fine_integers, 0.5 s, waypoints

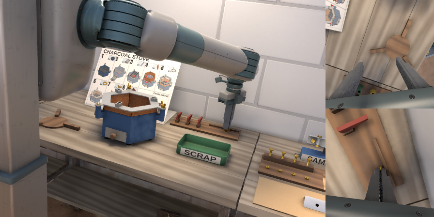R 729 -442 34, 0 0 -100, 87 -50 0, 3. L 454 260 187, 0 0 -100, -87 -50 0, 82. Base. Camera -647 -620 589, 88 31 -35, 37 -92 11
72891,-44173,3409,-27191,-15713,37,298,45367,25965,18731,-27163,15782,-24,8155,0,0,0

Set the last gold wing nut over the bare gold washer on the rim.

68992,-42432,8214,-26340,-17156,-7,0,45366,25970,18730,-27163,15782,-21,8155,17,-9,-1
